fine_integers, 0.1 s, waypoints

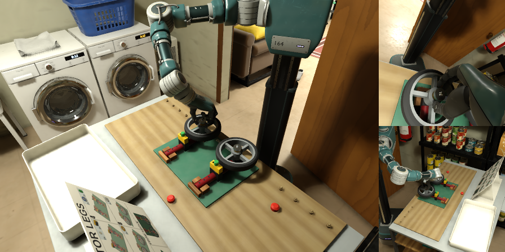R 385 -214 107, 0 0 -100, -71 71 0, 32, tips 15 23 124, 23 70 125, 6 70 125, -10 40 66, -21 40 59. Base. Camera 1060 118 703, -67 -39 -64, -47 88 -5
38456,-21401,10682,-12044,28988,51,3189,1452,2337,12417,2348,7012,12512,591,7040,12462,-968,4004,6583,-2110,3956,5906,0,0,0

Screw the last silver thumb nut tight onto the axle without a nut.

38531,-21405,10696,-18124,25676,-58,3130,1462,2323,12419,2345,6947,12509,590,7046,12458,-957,3968,6522,-2174,3964,5858,-35,-57,1
